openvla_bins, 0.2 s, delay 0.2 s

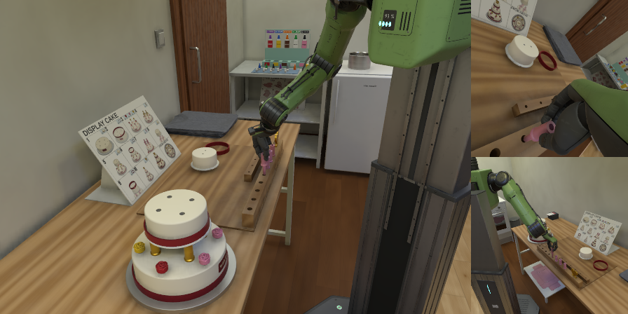R 99 -5 1234, 19 85 49, -37 -40 84, 11, tips 15 32 124, 23 59 125, 6 57 125, -10 41 58. Base. Camera 676, -3 -90 -44

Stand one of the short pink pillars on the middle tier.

103 121 99 124 83 104 0 128 128 128 128 127 128 128 128 128 128 128 128 128 128 128
